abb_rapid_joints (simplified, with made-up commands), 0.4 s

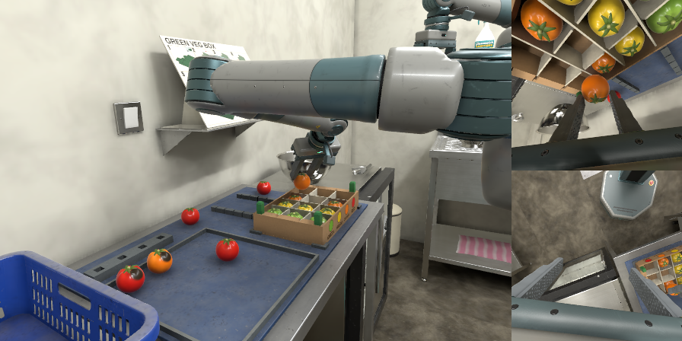R joints 124 49 -93 112 -61 102 -114, 490 -255 380, 0 0 -100, 0 100 0, 128. L joints 97 39 -110 128 -141 71 -87, 643 132 133, 68 -11 -72, 16 99 0, 47. Torso joints 769. Base. Camera -189 709 405, 87 -43 -24, -46 -89 -5
T_ROB_R: MoveAbsJ [123.9,48.8,-93.1,112.0,-60.5,102.1,-114.2], v10, fine, tool0;
T_ROB_R: g_MoveTo 128.0;
T_ROB_L: MoveAbsJ [96.8,39.0,-109.8,127.6,-141.2,71.2,-86.8], v10, fine, tool0;
T_ROB_L: g_MoveTo 47.2;
Set_torso [769.4];
Set_base [0.0,0.0,0.0];

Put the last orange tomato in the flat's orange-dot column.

T_ROB_R: MoveAbsJ [123.9,48.8,-93.1,112.0,-60.6,102.1,-114.2], v10, fine, tool0;
T_ROB_L: MoveAbsJ [96.4,40.3,-110.1,135.0,-141.9,72.8,-87.0], v150, fine, tool0;
T_ROB_L: g_MoveTo 46.0;
Set_base [0.1,-0.1,0.0];
